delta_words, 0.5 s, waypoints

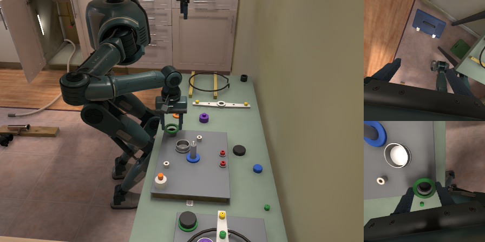R -38 660 870, 0 100 0, -100 0 -2, 53. L 11 491 1727, 0 100 0, 16 0 -99, 110. Base. Camera 741, 0 59 81, 100 0 0

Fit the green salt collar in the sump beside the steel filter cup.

R down 26 away 1 tipaway 0 close 8 B500500500
